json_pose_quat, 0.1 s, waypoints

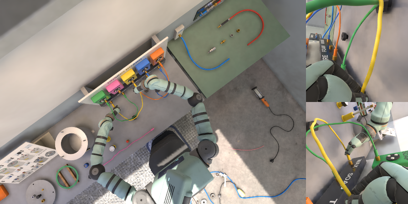R 631 -117 192, 41 0 -91, 2 100 1, 0, tips 13 32 106, 14 43 106, 5 36 56. L 629 111 60, 54 4 -84, 1 100 5, 0, tips 13 -33 105, 14 -44 106, 6 -37 58. Base. Camera 420 -119 1323, 6 -3 -100, -59 -80 -1
{"right": {"position": [0.631, -0.117, 0.192], "rotation": [0.210, 0.009, 0.978, 0.002], "gripper": 0.000, "thumb": [0.013, 0.032, 0.106], "index": [0.014, 0.043, 0.106], "middle": [0.005, 0.036, 0.056]}, "left": {"position": [0.629, 0.111, 0.060], "rotation": [0.278, 0.010, 0.960, 0.022], "gripper": 0.000, "thumb": [0.013, -0.033, 0.105], "index": [0.014, -0.044, 0.106], "middle": [0.006, -0.037, 0.058]}, "base": [0.000, 0.000, 0.000]}

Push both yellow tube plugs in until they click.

{"right": {"position": [0.640, -0.117, 0.192], "rotation": [0.211, 0.010, 0.977, 0.002], "gripper": 0.001, "thumb": [0.014, 0.050, 0.099], "index": [0.017, 0.026, 0.098], "middle": [0.005, 0.037, 0.053]}, "left": {"position": [0.639, 0.111, 0.059], "rotation": [0.277, 0.010, 0.961, 0.024], "gripper": 0.001, "thumb": [0.014, -0.049, 0.099], "index": [0.017, -0.030, 0.100], "middle": [0.006, -0.037, 0.054]}}
